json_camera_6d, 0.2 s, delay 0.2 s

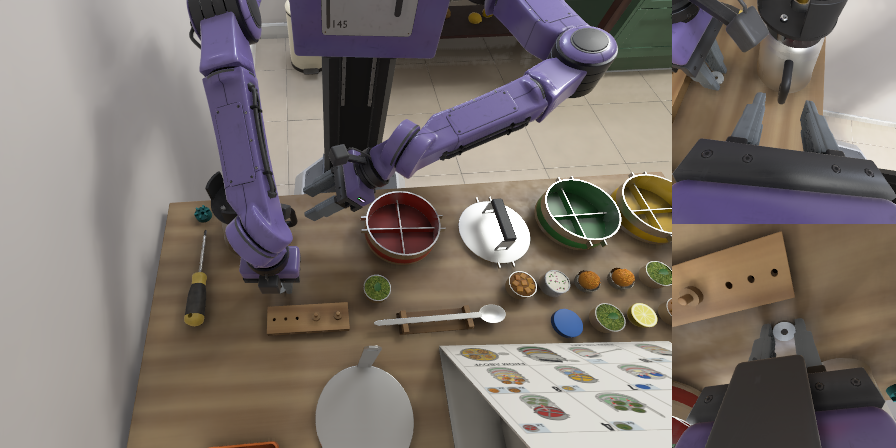R -110 118 692, 0 50 87, -100 0 -1, 27. L -44 -42 686, -77 38 51, -9 -86 50, 45. Base. Camera 674, 1 -50 -87
{"right": {"position": [-0.110, 0.118, 0.692], "rotation": [0.005, 0.866, -0.501, -1.000, 0.002, -0.007], "gripper": 0.027}, "left": {"position": [-0.044, -0.042, 0.686], "rotation": [-0.632, -0.333, -0.700, -0.094, -0.864, 0.495], "gripper": 0.045}, "base": [0.000, 0.000, 0.000]}

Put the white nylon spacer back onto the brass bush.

{"right": {"position": [-0.110, 0.068, 0.606], "rotation": [0.005, 0.856, -0.517, -1.000, 0.002, -0.005], "gripper": 0.025}, "left": {"position": [-0.044, -0.042, 0.686], "rotation": [-0.631, -0.333, -0.700, -0.094, -0.864, 0.495], "gripper": 0.045}, "base": [0.000, 0.000, 0.000]}
